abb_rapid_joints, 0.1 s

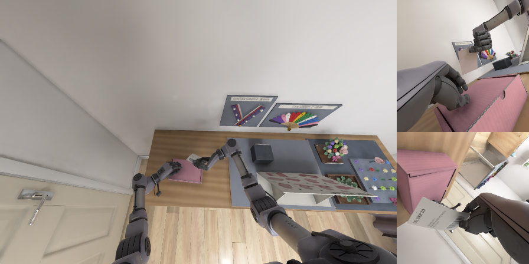R joints 9 7 81 85 -97 166, 446 -72 975, 50 87 -4, -83 47 -30, 0, tips 15 51 122, 22 60 124, 5 45 63, -12 43 56, -28 40 51. L joints 16 1 52 91 -70 -96, 461 30 861, 9 -72 -69, -43 60 -68, 9, tips 16 -36 123, 22 -60 125, 5 -60 125, -11 -40 66, -27 -38 60. Torso joints 786. Base. Camera 223 -21 1722, 46 -15 -87, -32 -95 0
T_ROB_R: MoveAbsJ [9.0,6.9,81.4,84.9,-97.1,166.2], vmax, fine, tool0;
T_ROB_R: g_MoveTo 0.0;
T_ROB_R: Set_thumb [15.0,51.4,122.0];
T_ROB_R: Set_index [21.6,59.6,124.3];
T_ROB_R: Set_middle [5.0,45.5,62.7];
T_ROB_R: Set_ring [-11.7,42.6,56.2];
T_ROB_R: Set_little [-27.7,40.0,50.8];
T_ROB_L: MoveAbsJ [15.7,1.5,51.7,90.9,-69.7,-96.1], vmax, fine, tool0;
T_ROB_L: g_MoveTo 8.8;
T_ROB_L: Set_thumb [16.2,-36.4,123.1];
T_ROB_L: Set_index [21.6,-60.4,125.1];
T_ROB_L: Set_middle [5.0,-60.2,124.8];
T_ROB_L: Set_ring [-11.3,-40.3,65.7];
T_ROB_L: Set_little [-27.0,-37.6,59.5];
Set_torso [786.3];
Set_base [0.0,0.0,0.0];

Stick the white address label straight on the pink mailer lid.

T_ROB_R: MoveAbsJ [10.5,5.2,78.8,81.3,-100.2,162.1], vmax, fine, tool0;
T_ROB_R: Set_thumb [17.9,60.1,118.1];
T_ROB_R: Set_index [20.6,50.7,121.1];
T_ROB_R: Set_ring [-11.6,42.7,56.1];
T_ROB_R: Set_little [-27.5,40.3,51.4];
T_ROB_L: MoveAbsJ [14.2,1.4,55.6,89.4,-69.3,-93.3], vmax, fine, tool0;
T_ROB_L: g_MoveTo 37.5;
T_ROB_L: Set_thumb [6.4,-7.6,125.3];
T_ROB_L: Set_index [21.2,-60.8,125.2];
T_ROB_L: Set_ring [-11.5,-40.3,65.8];
T_ROB_L: Set_little [-27.3,-37.4,59.1];
Set_base [0.1,-0.3,0.0];
